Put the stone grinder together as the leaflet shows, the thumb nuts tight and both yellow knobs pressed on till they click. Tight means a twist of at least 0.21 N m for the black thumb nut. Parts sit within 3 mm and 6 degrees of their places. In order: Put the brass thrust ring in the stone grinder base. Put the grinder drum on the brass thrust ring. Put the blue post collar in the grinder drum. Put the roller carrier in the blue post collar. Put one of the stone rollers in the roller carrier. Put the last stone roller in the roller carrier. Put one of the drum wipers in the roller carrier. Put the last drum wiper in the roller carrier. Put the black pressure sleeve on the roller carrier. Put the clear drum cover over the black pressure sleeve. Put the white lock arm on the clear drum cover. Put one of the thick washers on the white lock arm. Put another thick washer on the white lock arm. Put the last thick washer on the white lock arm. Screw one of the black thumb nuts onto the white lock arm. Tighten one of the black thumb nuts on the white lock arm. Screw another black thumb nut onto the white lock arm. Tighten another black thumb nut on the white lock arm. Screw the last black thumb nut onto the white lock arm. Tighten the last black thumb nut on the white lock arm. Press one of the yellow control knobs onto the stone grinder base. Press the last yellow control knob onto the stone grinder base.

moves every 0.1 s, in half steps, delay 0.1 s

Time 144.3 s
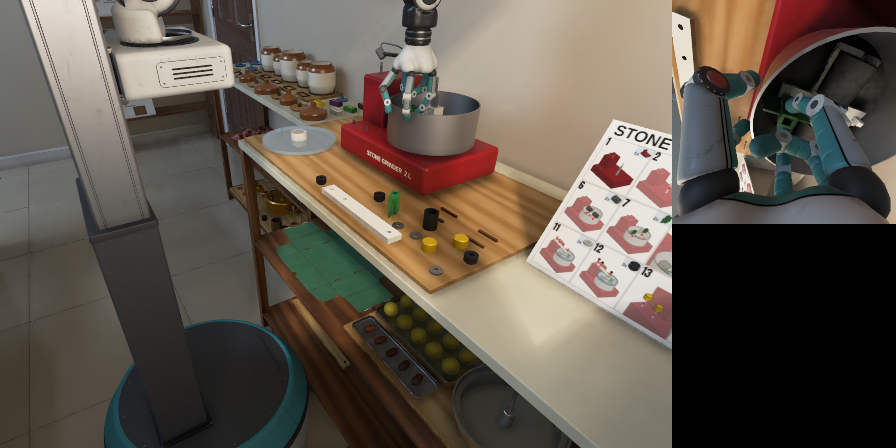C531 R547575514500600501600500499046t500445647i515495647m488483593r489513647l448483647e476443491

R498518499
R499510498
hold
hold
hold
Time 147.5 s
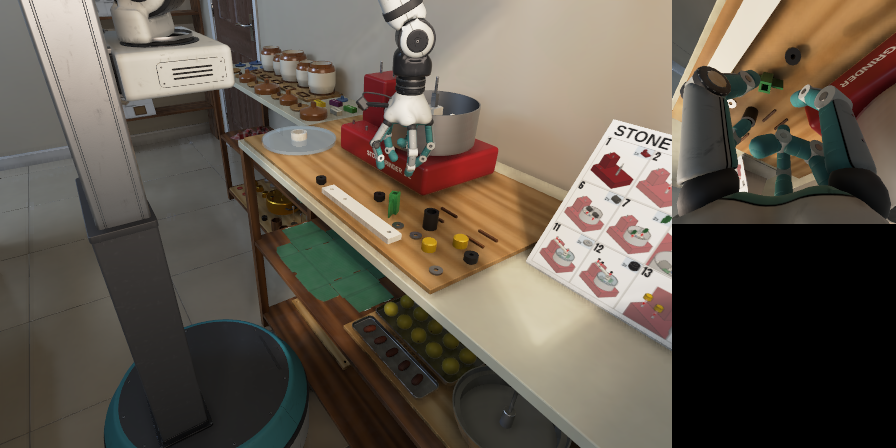C531 R538593471500600501592500540052t500445647i525492647m488483593r484521647l448483647e481444472

R500528465499492498500
R498518478499496498500
hold
R498500499
hold
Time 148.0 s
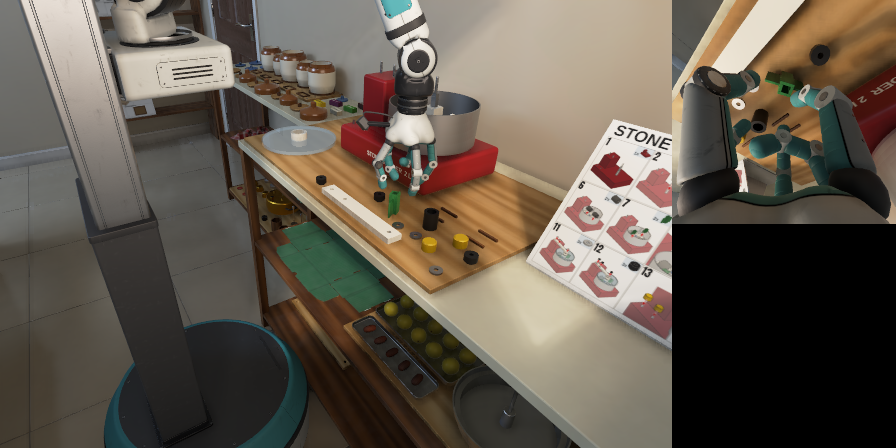C531 R539599464500600500590500544052t500445647i525492647m488483593r484521647l448483647e485449467

hold
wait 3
R484512500500498500500
R469528500
R471540502
R484542500
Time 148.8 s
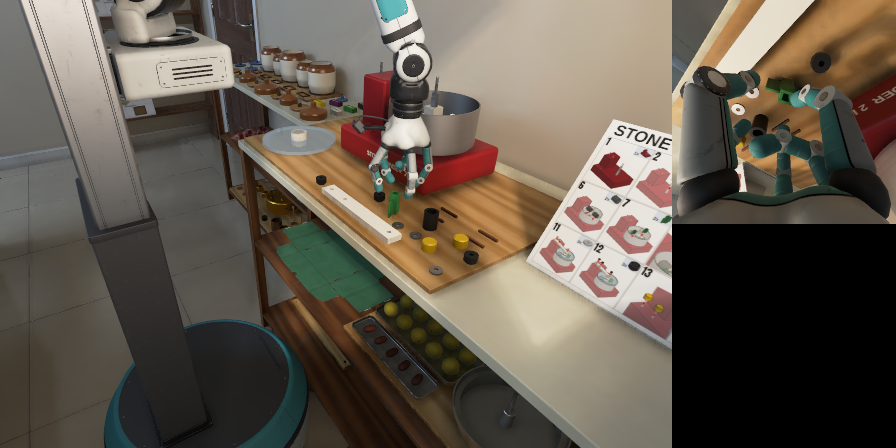C531 R536602464500600500589500545052t500445647i525492647m488483593r484521647l448483647e486450467

R492534500
R496522499
R498510501
R498502501
hold
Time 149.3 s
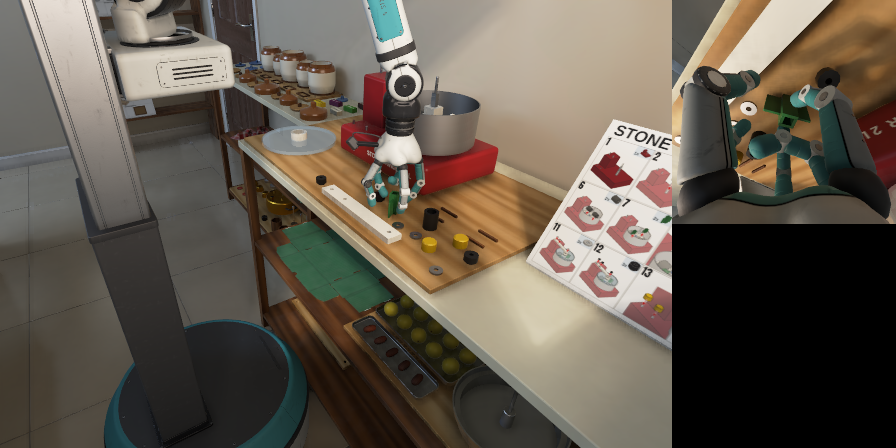C531 R534610464500600500589500545052t500445647i525492647m488483593r484521647l448483647e489455467

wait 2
Ri493502500r505494500
hold
Ri493502500r505494499
Ri494502500r504496499
hold
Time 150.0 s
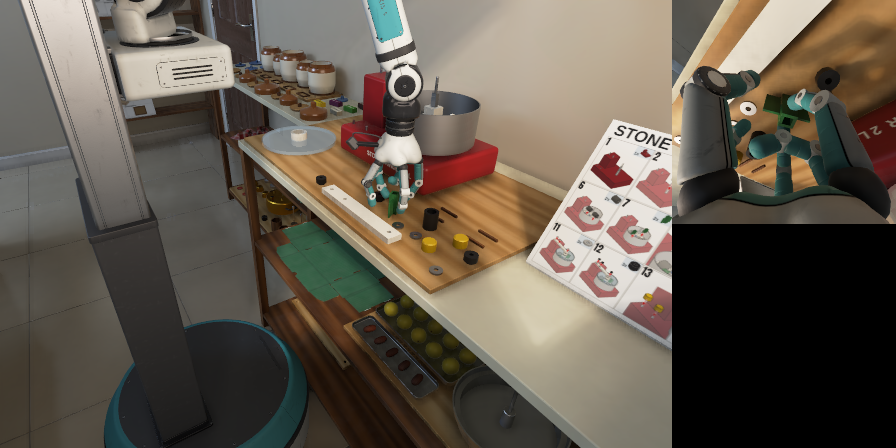C531 R534610464500600500589500545048t500445647i519494647m488483593r488516647l448483647e489455467

Rr501498500
Ri497501499r502497499
Ri496502498r503496499
Ri495502497r504495498
Rr505494497
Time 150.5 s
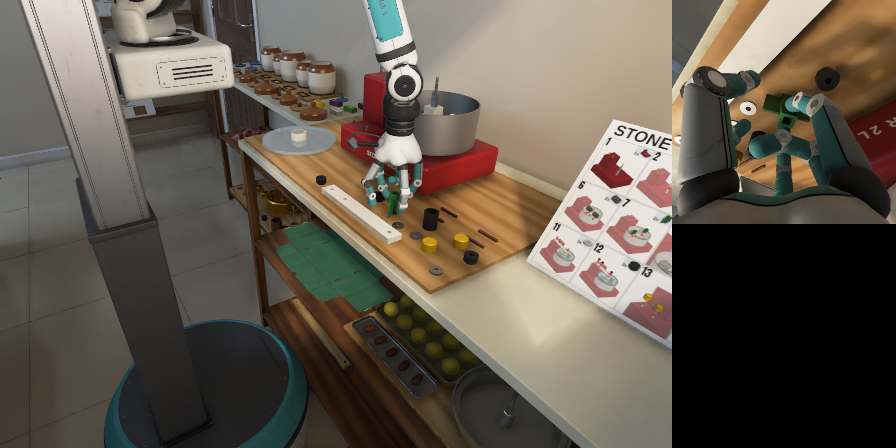C531 R534610464500600500589500545046t500445647i516494647m488483593r489514647l448483647e489455467

Ri494503496
Ri494504496r506495496
R498496499
R498476499
R500452500
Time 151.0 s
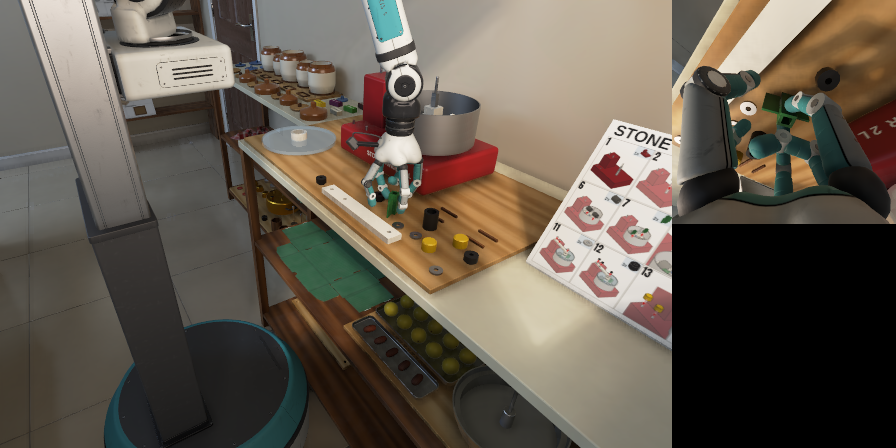C531 R534610464500600500589500545045t500445647i516494646m488483593r490512647l448483647e489455467

R501428504
R503412510500502500500
R506406515500504500500
R509412518
R515418523501504502500
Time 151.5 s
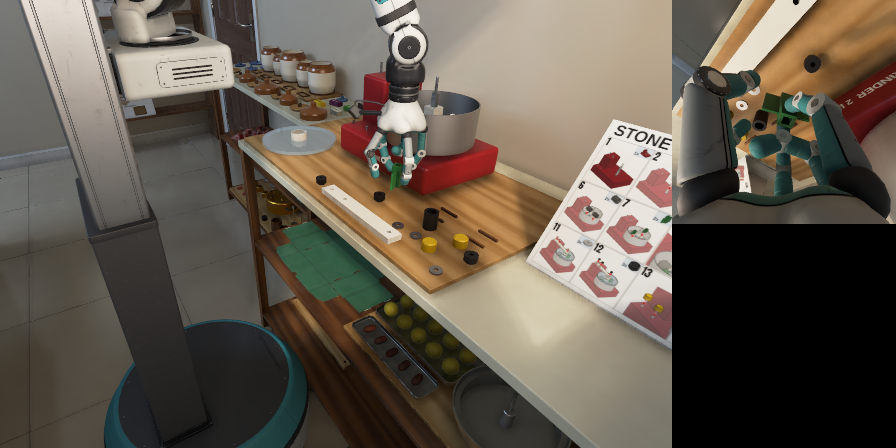C531 R535591466500600500590500544045t500445647i516494646m488483593r490512647l448483647e479443469

R519422530501506502500
R522426535500508500500
R523430539500510500500
R525436543500510500500
R527442544500510500500
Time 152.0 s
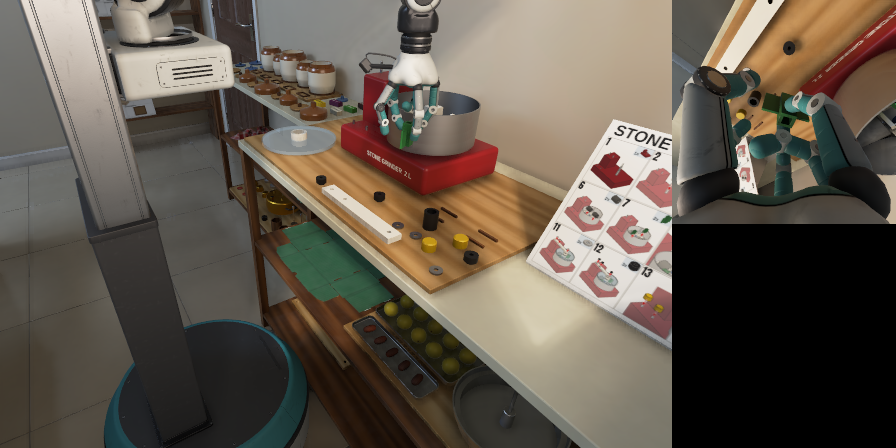C531 R540570475500600500592500538045t500445647i516494646m488483593r490512647l448483647e470434473

R531448550500512500500
R537452556500512500500
R541454565502514499500
R545456572502516499500
R549458578500516500500
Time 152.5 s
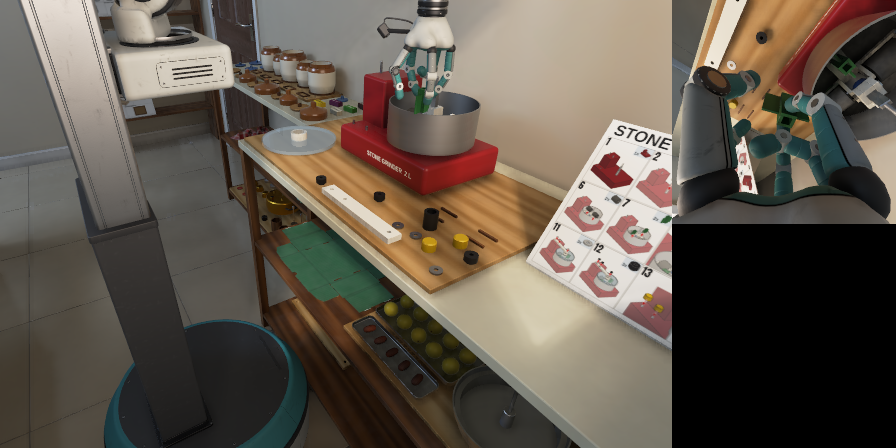C531 R550556489500600500596500527045t500445647i516494646m488483593r490512647l448483647e468433479

R549466580500518500500
R549472580502518499500
R548480576502516499500
R547490570502516499500
R542498567500516500500
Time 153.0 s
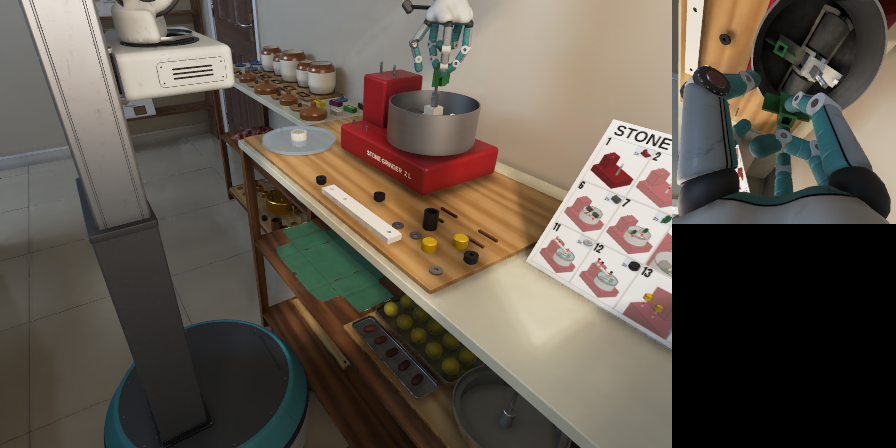C531 R563548511500600500599500511045t500445647i516494646m488483593r490512647l448483647e475440488

R538508560500514500500
R533516551501510498500
R526528542501510498500
R523536537502508499500
R519548530502506499500
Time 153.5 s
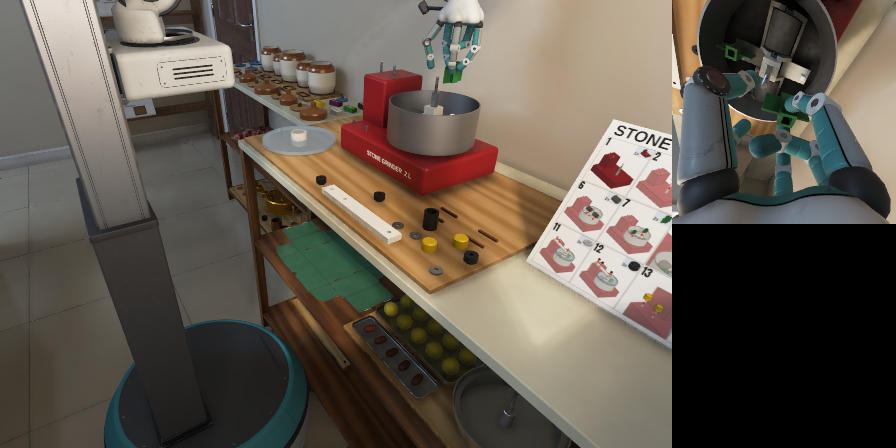C531 R573552527500600500600500499045t500445647i516494646m488483593r490512647l448483647e483452495

R515556525499506498500
R511562516499504498500
R505562509
R501548502502502499500
R500530500
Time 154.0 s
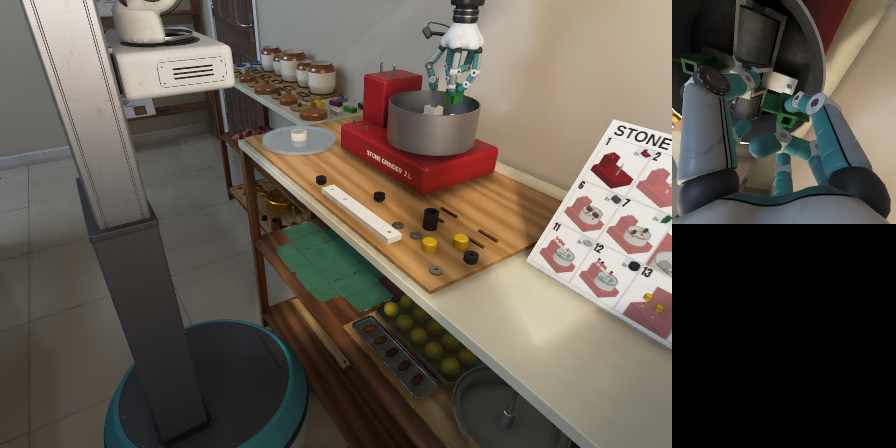C531 R577567533500600499600500495045t500445647i516494646m488483593r490512647l448483647e490464500

R499512498
hold
R498498499
hold
hold
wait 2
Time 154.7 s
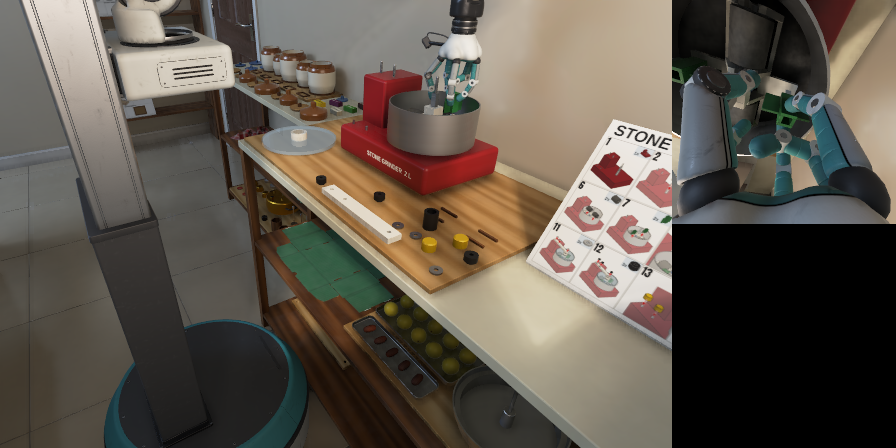C531 R577572533500600500600500494045t500445647i516494646m488483593r490512647l448483647e491467500

R499506498499498498500
R499512498499496496500
R499516498
R499516498
R499518498
R498518499
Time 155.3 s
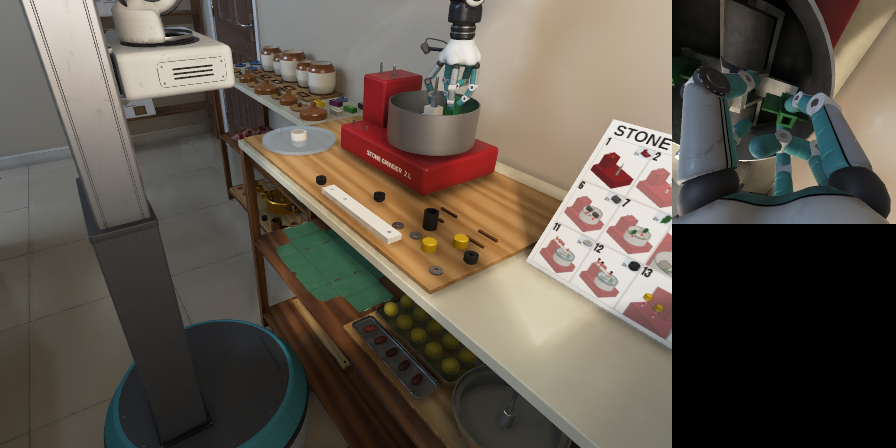C531 R578575533501600499600499496045t500445647i516494646m488483593r490512647l448483647e491468501

R498516499
R498514499
hold
R499500496
hold
